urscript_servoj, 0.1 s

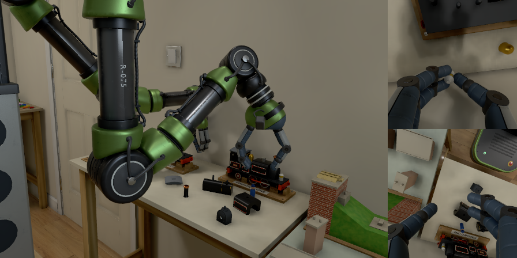R joints 15 -8 139 -30 -101 -144, 373 -358 192, 0 0 -100, -42 91 0, 44, tips 0 -31 145, 12 30 147, -12 30 146. L joints -22 35 58 -41 -93 -82, 667 66 64, 10 -2 -99, 24 97 0, 2, tips 0 9 145, 12 -10 146, -12 -11 146. Torso joints 634. Base. Camera -269 -682 452, 74 62 -25, 65 -76 4
servoj([0.2679, -0.1329, 2.4237, -0.5242, -1.7599, -2.5172]) # right
rq_move(166) # right
set_thumb([0.000, -0.031, 0.145]) # right
set_index([0.012, 0.030, 0.147]) # right
set_middle([-0.012, 0.030, 0.146]) # right
servoj([-0.3800, 0.6036, 1.0156, -0.7069, -1.6180, -1.4289]) # left
rq_move(250) # left
set_thumb([0.000, 0.009, 0.145]) # left
set_index([0.012, -0.010, 0.146]) # left
set_middle([-0.012, -0.011, 0.146]) # left
set_torso([0.634])
set_base([0.000, 0.000, 0.0000])

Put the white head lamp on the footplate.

servoj([0.2680, -0.1338, 2.4253, -0.5242, -1.7600, -2.5174]) # right
rq_move(165) # right
servoj([-0.3858, 0.5481, 1.1405, -0.7024, -1.6249, -1.5412]) # left
rq_move(255) # left
set_thumb([0.000, 0.007, 0.144]) # left
set_index([0.012, -0.007, 0.145]) # left
set_middle([-0.012, -0.008, 0.146]) # left
set_base([0.000, 0.000, 0.0001])
